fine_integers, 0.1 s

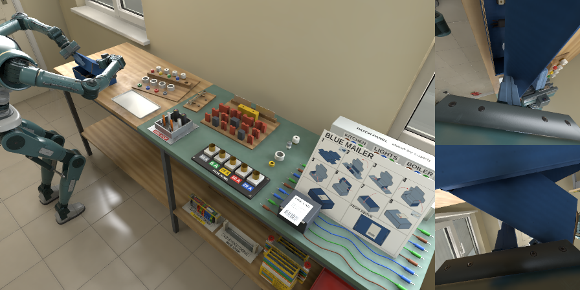R 522 -53 959, -12 96 -26, -99 -12 0, 0. L 431 -36 970, 26 -57 -78, 90 -16 41, 0. Base. Camera -266 -1717 1810, 56 49 -67, 66 -75 1
52223,-5311,95893,-15000,13231,11534,0,43125,-3600,97049,19837,14762,-1910,0,0,0,0

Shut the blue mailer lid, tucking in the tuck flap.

50965,-5236,94890,-15036,13216,11655,0,42516,-3435,94637,19650,14667,-1370,0,-15,24,2
